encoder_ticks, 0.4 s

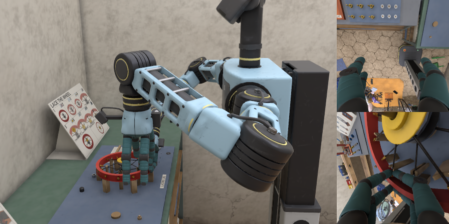R joints 81 69 -115 115 -59 30 -66, 393 -139 85, 8 71 -70, -12 -69 -71, 0, tips 19 -8 130, 19 7 130, -19 6 129, -19 -5 129. L joints 98 88 -71 127 -72 111 -47, 331 340 334, 0 0 -100, 0 -100 0, 112, tips 19 66 131, 19 -66 131, -19 -66 131, -19 66 131. Torso joints 754. Base. Camera 202 1058 683, 8 -95 -30, -100 -8 -2
2969,2837,742,3356,1372,2392,1291,0,19,-8,130,19,7,130,-19,6,129,-19,-5,129,3164,3049,1243,3495,1224,3315,1508,112,19,66,131,19,-66,131,-19,-66,131,-19,66,131,754,0,0,2048

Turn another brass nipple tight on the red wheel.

3095,2764,670,3376,1190,2471,1640,0,18,6,123,19,-16,117,-19,-13,118,-19,14,118,3165,3049,1243,3496,1224,3315,1509,112,19,66,131,19,-66,131,-19,-66,131,-19,66,131,754,0,0,2048
